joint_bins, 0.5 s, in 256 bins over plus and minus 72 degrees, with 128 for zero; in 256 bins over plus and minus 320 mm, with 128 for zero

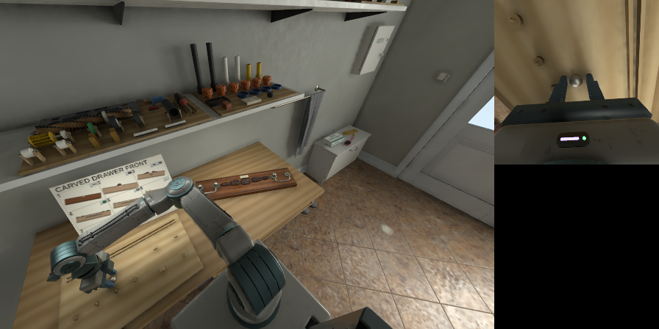R joints 4 93 85 96 -93 85 20, 466 360 24, 0 0 -100, 95 -31 0, 36. Torso joints 592. Base. Camera -14 94 770, 55 -50 -67, -67 -74 0

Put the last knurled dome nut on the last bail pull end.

129 125 130 129 131 129 129 23 128 128 128 128
